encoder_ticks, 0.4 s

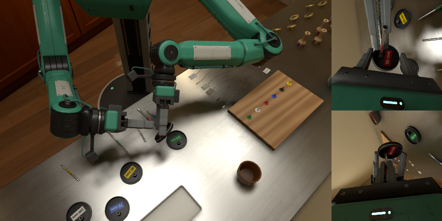R joints 48 -9 -29 71 -100 81 58, 618 201 147, -21 92 -34, -36 -40 -85, 5. L joints 51 50 -55 127 -154 84 -16, 611 233 120, 77 2 -64, -62 -20 -76, 66. Torso joints 641. Camera 927 276 696, -55 -5 -83, -9 100 0
2595,1945,1718,2858,909,2972,2713,5,2623,2620,1422,3488,296,3000,1865,66,641

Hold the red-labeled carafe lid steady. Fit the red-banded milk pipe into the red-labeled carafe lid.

2598,1940,1716,2845,907,2967,2706,0,2623,2620,1422,3488,296,3000,1865,56,641
